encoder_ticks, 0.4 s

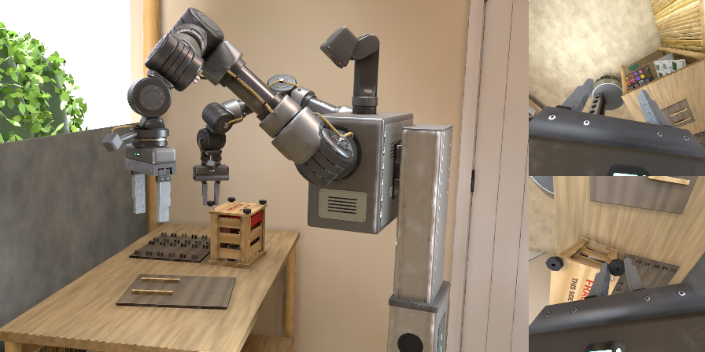R joints 113 16 -127 81 -63 26 23, 609 -197 230, 0 0 -100, 75 66 0, 26. L joints 134 12 86 112 65 37 19, 279 611 383, -1 0 -100, 89 -46 0, 80. Torso joints 776. Base. Camera -362 1524 618, 41 -90 -15, -91 -41 2
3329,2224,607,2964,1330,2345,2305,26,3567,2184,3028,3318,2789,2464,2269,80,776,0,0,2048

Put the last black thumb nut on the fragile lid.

3341,2257,580,2910,1310,2377,2102,0,3566,2185,3029,3316,2789,2463,2270,80,776,0,0,2048
